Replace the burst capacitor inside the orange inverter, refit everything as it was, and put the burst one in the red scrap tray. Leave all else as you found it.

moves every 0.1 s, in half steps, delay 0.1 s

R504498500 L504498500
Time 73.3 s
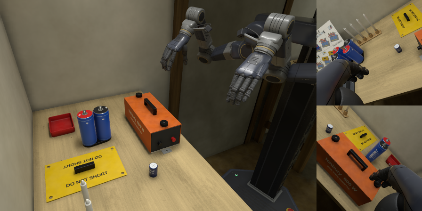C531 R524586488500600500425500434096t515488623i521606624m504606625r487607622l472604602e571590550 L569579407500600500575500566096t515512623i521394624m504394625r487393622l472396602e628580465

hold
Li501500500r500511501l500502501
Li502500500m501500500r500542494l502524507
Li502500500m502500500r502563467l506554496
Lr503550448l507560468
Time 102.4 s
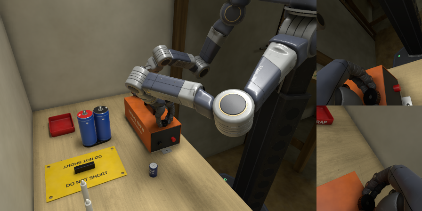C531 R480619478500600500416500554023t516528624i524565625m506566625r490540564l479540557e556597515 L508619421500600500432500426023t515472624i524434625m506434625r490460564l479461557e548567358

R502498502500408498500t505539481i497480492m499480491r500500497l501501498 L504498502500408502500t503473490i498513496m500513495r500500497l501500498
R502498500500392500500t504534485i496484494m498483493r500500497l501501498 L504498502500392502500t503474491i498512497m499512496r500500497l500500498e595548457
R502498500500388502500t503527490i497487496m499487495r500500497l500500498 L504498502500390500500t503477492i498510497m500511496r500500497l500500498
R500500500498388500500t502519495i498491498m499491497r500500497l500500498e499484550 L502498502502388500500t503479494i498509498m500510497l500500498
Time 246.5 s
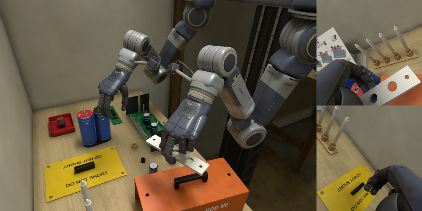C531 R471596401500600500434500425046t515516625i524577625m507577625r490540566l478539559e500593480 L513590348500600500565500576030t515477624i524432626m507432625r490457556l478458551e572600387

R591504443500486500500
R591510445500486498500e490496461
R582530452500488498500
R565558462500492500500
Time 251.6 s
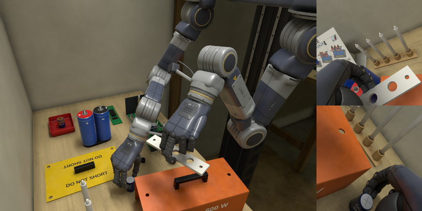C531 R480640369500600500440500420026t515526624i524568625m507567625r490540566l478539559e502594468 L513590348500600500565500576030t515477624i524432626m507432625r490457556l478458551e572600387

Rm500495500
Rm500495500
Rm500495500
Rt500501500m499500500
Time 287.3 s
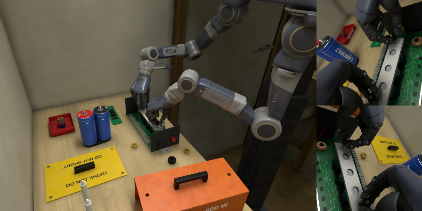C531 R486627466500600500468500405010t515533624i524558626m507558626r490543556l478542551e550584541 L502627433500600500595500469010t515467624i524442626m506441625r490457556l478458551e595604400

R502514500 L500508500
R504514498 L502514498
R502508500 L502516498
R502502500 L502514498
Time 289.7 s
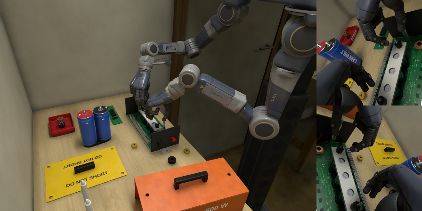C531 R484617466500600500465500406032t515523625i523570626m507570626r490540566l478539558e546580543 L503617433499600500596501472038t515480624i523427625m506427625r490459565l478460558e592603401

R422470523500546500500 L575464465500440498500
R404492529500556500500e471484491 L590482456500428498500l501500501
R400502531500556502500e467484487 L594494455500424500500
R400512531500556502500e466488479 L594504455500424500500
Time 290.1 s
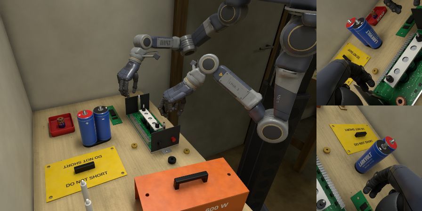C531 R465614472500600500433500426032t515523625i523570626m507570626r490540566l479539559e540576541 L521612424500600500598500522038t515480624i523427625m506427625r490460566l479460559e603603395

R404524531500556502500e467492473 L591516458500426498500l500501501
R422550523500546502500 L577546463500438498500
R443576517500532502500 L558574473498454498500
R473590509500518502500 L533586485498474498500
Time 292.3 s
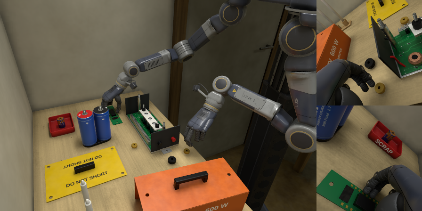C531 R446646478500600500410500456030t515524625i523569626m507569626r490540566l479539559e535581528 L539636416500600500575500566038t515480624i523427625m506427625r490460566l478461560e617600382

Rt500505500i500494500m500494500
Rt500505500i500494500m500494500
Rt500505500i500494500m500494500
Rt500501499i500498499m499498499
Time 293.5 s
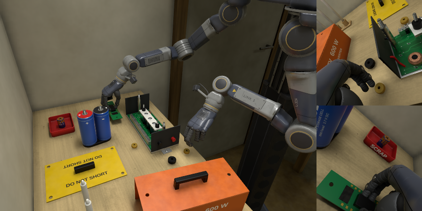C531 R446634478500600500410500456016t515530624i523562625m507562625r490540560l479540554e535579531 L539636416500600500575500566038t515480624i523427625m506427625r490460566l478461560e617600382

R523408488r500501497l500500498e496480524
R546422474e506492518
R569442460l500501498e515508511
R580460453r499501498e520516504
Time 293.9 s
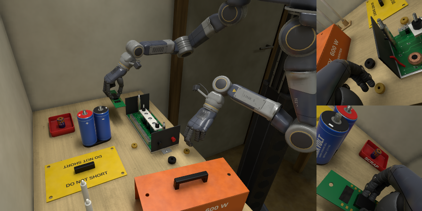C531 R455618473499600500410500456016t515530624i523561625m507562625r490541558l479541552e537578535 L539636416500600500575500566038t515480624i523427625m506427625r490460566l478461560e617600382

R586472448e522520498
R588476448e520520494
R588478448i498488496r500502499e517520490
R586478448500498498500e513518487
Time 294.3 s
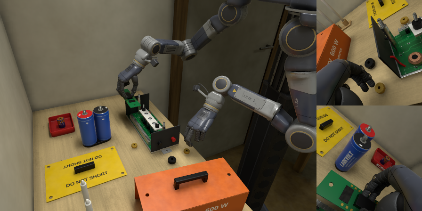C531 R474612462499600500410500456016t515530624i523562625m507562625r490542556l478541551e542583534 L539636416500600500575500566038t515480624i523427625m506427625r490460566l478461560e617600382

R586478448e509516483
R584486448e508518479
R578502453e512520479
R550532471e523522488
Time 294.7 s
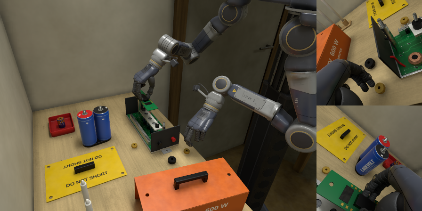C531 R490609452500600500411500455016t515530624i523562625m507562625r490543556l478541551e544585531 L539636416500600500575500566038t515480624i523427625m506427625r490460566l478461560e617600382

R521556488e532522497
R506550499e528516501
R502532502e518510502
R502516500
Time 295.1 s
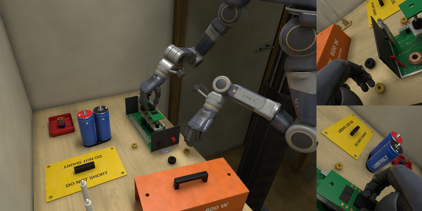C531 R494620449500600500411500455016t515530624i523562625m507562625r490543556l478541551e550590529 L539636416500600500575500566038t515480624i523427625m506427625r490460566l478461560e617600382

hold
hold
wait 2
R500498502
hold
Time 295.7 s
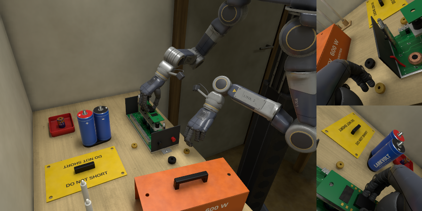C531 R494620449500600500411500455016t515530624i523562625m507562625r490543556l478541551e550590529 L539636416500600500575500566038t515480624i523427625m506427625r490460566l478461560e617600382

R500498502
hold
hold
hold
R502502500498498502500
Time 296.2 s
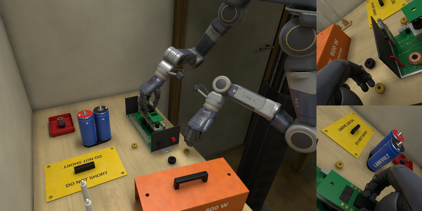C531 R494620450500600500411500455016t515530624i523562625m507562625r490543556l478541551e550590530 L539636416500600500575500566038t515480624i523427625m506427625r490460566l478461560e617600382

R502508498498498504500
R504510498
R504508500
R502504500
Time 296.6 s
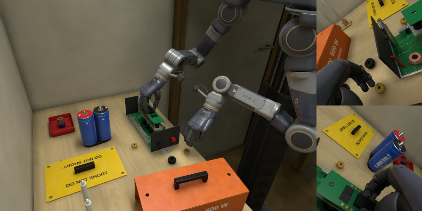C531 R494622449499600500411499454016t515530624i523562625m507562625r490543556l478541551e552591530 L539636416500600500575500566038t515480624i523427625m506427625r490460566l478461560e617600382

hold
hold
hold
R502502500
R500508500
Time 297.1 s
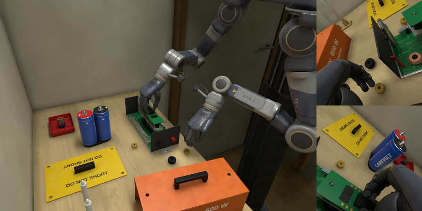C531 R494623449499600500411499454016t515530624i523562625m507562625r490543556l478541551e553591530 L539636416500600500575500566038t515480624i523427625m506427625r490460566l478461560e617600382

R500510500
R502510500500500498500
R502508500
R502504500
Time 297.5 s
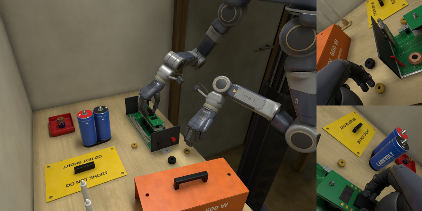C531 R494625449499600500411499454016t515530624i523562625m507562625r490543556l478541551e553592529 L539636416500600500575500566038t515480624i523427625m506427625r490460566l478461560e617600382

R502502500
R504502500
hold
R504500502
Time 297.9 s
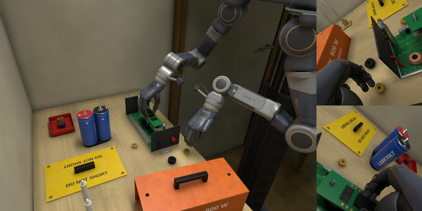C531 R494626449499600500411499454016t515530624i523562625m507562625r490543556l478541551e554592529 L539636416500600500575500566038t515480624i523427625m506427625r490460566l478461560e617600382

R500502504
hold
R500500500
R502500498
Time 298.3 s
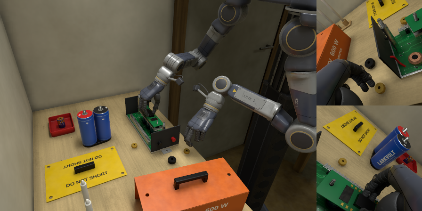C531 R494627449499600499411499454016t515530624i523562625m507562625r490543556l478541551e554592530 L539636416500600500575500566038t515480624i523427625m506427625r490460566l478461560e617600382

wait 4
Rt502519494i499491497m499491496
Rt500507498i500497499m500497499
Rt500499500i500501500m500501500
Rt500498500i500502500m500502500
Rt500497500i500503500m500503500
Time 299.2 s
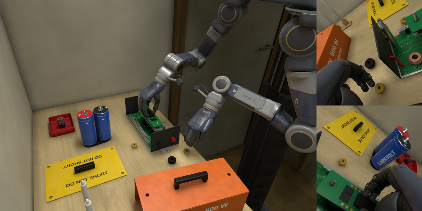C531 R494627449499600500411499454019t515529624i523563625m507563626r490543556l478541551e554592529 L539636416500600500575500566038t515480624i523427625m506427625r490460566l478461560e617600382

Rt500496500i500504500m500504500
Rt500491500i500508500m500509500r500498504l500500503
Rt500491500l500499503
Rt500494500m500505500r500498507l501498506
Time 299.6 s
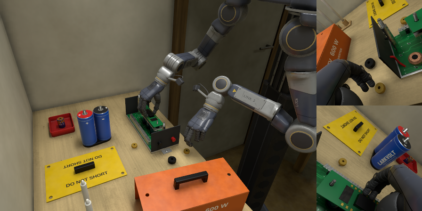C531 R494627449499600500411499454033t515522624i523570625m506570625r490542558l478541553e554592529 L539636416500600500575500566038t515480624i523427625m506427625r490460566l478461560e617600382

Rt500499500r500500504
R502496500t500502500r500500504l500500503
R502480500l500500502 L496504496
R500464496500496500500r500500502l500500502 L487508493
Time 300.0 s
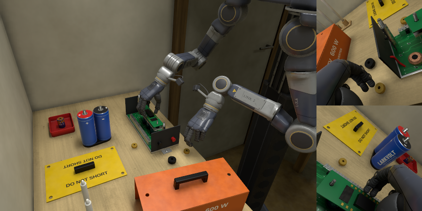C531 R494626449500600500411499454038t515520624i523572625m506573626r490541564l478540558e553592529 L539636416500600500575500566038t515480624i523427625m506427625r490460566l478461560e617600382

R490470477500476500500 L483510490
R478488456500454500500r500499501e432460504 L481510490
R470502440500442500500r500499501e419448497 L483510490
R468508435500436500500 L485508491
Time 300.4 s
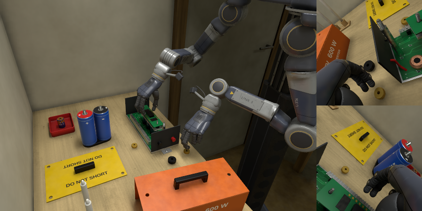C531 R490621443500600500424500435037t515521624i523572625m506573626r490541565l478539559e540584529 L535639414500600500575500566038t515480624i523427625m506427625r490460566l478461560e616600383

R468512433500432500500 L489506495
R468514433500432500500 L494504497
R468526435498434502500
R470542438498440502500
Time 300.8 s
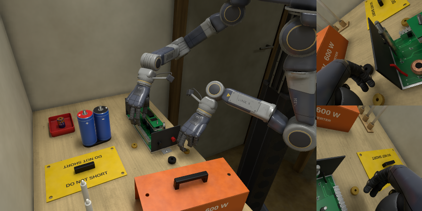C531 R483625428500600501466501406037t515521624i523572625m506573626r490540566l478539559e524573519 L532640413500600500575500566038t515480624i523427625m506427625r490460566l478461560e616600384

R478556456498456500500 L502500500
R487562473498474500500
R497552490498488502500
R502534500
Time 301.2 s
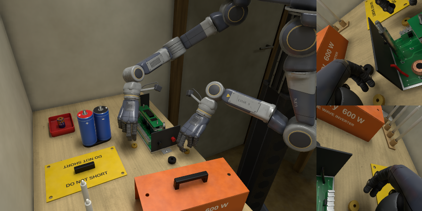C531 R478637419500600500494500400037t515521624i523572625m506573626r490540566l478539559e522574507 L532640412500600500575500566038t515480624i523427625m506427625r490460566l478461560e616600384

R502516502
R502504502500500500500
hold
R502500500
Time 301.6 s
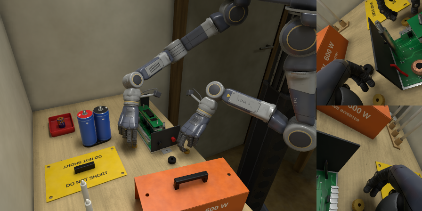C531 R478640419500600500495500400037t515521624i523572625m506573626r490540566l478539559e523575506 L532640413500600500575500566038t515480624i523427625m506427625r490460566l478461560e616600384

R502502500 L502502500
R504512500 L502512500
R506522499 L502524498500498500500
R504526500 L502526498
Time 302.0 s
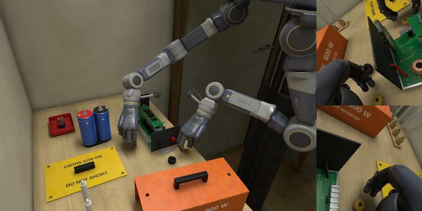C531 R478642419500600500495500400037t515521624i523572625m506573626r490540566l478539559e523575505 L532642412500600500575500566038t515480624i523427625m506427625r490460566l478461560e616600384

R502522500 L502522500500500500500
R502512500 L502512500
hold
L502500500
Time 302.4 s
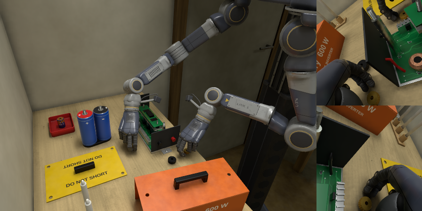C531 R479646419500600500495500400037t515521624i523572625m506573626r490540566l478539559e524576504 L532646412500600500575500567038t515480624i523427625m506427625r490460566l478461560e616600384

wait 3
Rt500505500i501495500m500494500 Lt500496500i500505500m500505500
hold
Ri500495500m500494500 Lt500496500i500505500m500505500
Rt500504500i500495500m500494500 Lt500496500i500505500m500505500
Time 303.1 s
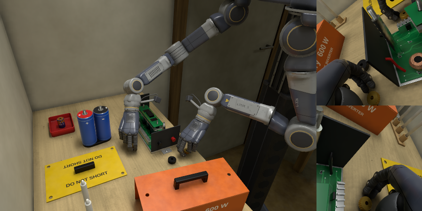C531 R479646419500600500495500400029t515524624i524569625m506569626r490540566l478539559e524576504 L532646412500600500574500567031t515477624i523431625m506431625r490460566l478461560e617600384

Rt500504500i500495500m500494500 Lt500496500i500505500m500505500
Rt500504500i500495500m500494500 Lt500496500i500505500m500505500
Rt500504500i500495500m500494500 Lt500496500i500505500m500505500
Rt500499500i500494500m500499499 Lt500501500i500505500m500505500
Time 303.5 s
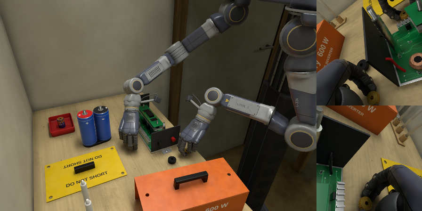C531 R479646419500600500495500400020t515528624i524563626m507562626r490540566l478539559e524576504 L532646412500600500574500567021t515473624i523436626m506437625r490460566l478461560e617600384

Rt500506498i499498499m500497498 Lt500497499i500502499m500501499
Rt501512496i499497498m499495497r500500498l501500498 Lt501491498i500503499m500502499r500500499l501499498
Rt501515496i499497498r500500497 Lt501484496i499504498m500503498r500500497
Rt501511498r500500497l501500497 Lt501485496i499506498m500505498l501500497
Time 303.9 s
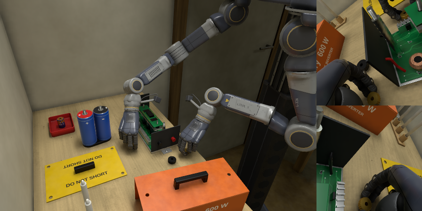C531 R479646419500600500495500400017t515529624i524562625m506561625r490540565l479539558e524576504 L532646412500600500574500567019t515472624i524438625m506439625r490460565l479461559e617600384

R502490500t501509498m500495498r500500497e492492505 L502492502t501485496i499508498m500507497r500500497l501500497
R502476500r500500497l500500498 L502478502t501487497r500500497
R503456508500496500500r500500497l500500498 L502458502r500500497l500500498
R506436518500486500500 L500440500t501486496r500500497l500500498
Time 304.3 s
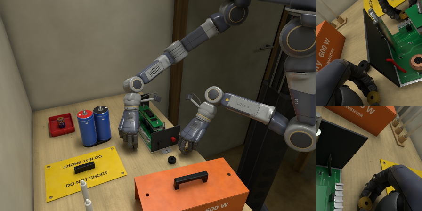C531 R479643419500600500495500400017t516529624i524562625m506561625r490540561l479540555e523575506 L532643412500600500575500567017t515471624i524438626m507439625r490460561l479461556e616601384

R507434535500466500500t500509498r500501497l500501498 L502424500
R509448555500444500500t500510497i499495498l500501498 L502412502r500499497l500499498
R510458569500430500500t500512497i499494498m500494498r500501498l500501498 L495408507
R513462573502426498500t501513496r500501498l500501498e478464502 L483408512
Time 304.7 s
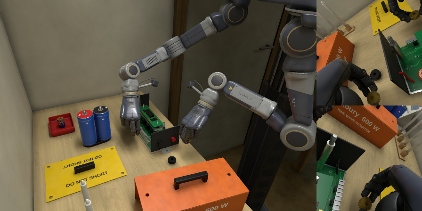C531 R480631428499600500526500403017t515529624i524562625m506561625r490541558l479541553e520570511 L532626412500600500575500567017t515471624i524438626m507439625r490460558l479460553e611602388

R513464575502426498500t501514496i499493498m500493497e476458498 L466424523t502486496r499499499l500499498
R513464573500426498500r499501499l500501499e478460496 L445450539500502500500
R513462573500426500500r499501499 L432474550
R513462573502426500500r499502499 L427490553498502500500r500499499e429492561
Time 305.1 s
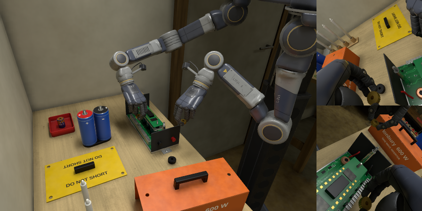C531 R482624442499600500569500427017t515529624i524562625m506561625r490542556l478542551e516564511 L524612417500600501575500566017t516471624i524438626m507439625r490459557l478459551e598604397

R515462575502424500500 L425500555500504500500
R515462573502424498500 L425506555
R514480563502436498500 L440518544500502502500
R510510545502452500500 L464536525
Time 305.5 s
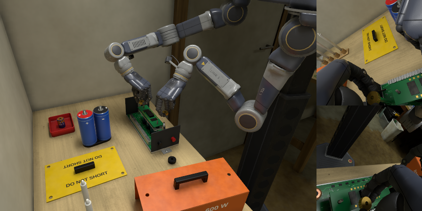C531 R485615459499600499597500475017t515529624i524562625m506561625r490543556l478542551e513557512 L507612430501600500576499565017t516471624i524438626m507439625r490458556l478459551e583601410

R507528528502470500500 L485544511
R505530510e499502490 L498536502
R504522500 L504520498
L504508498
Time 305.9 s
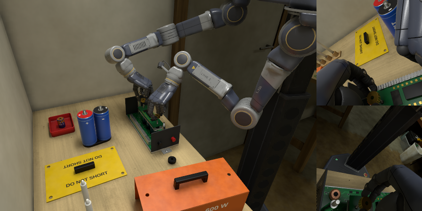C531 R486620466500600500600500500017t515529624i524562625m506561625r490543556l478542551e513557512 L502620433500600500577500564017t516471624i524438626m507439625r490458556l478459551e583601410

hold
hold
hold
hold
hold
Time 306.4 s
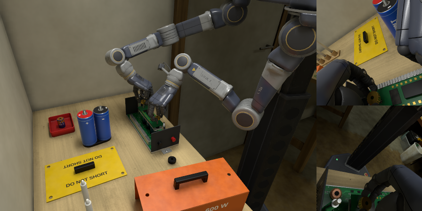C531 R486621466500600500600500499017t515529624i524562625m506561625r490543556l478542551e513557512 L502621433500600500577500564017t516471624i524438626m507439625r490458556l478459551e583601410

R504498498
hold
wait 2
R506504497 L502502498
R506508497 L502506498
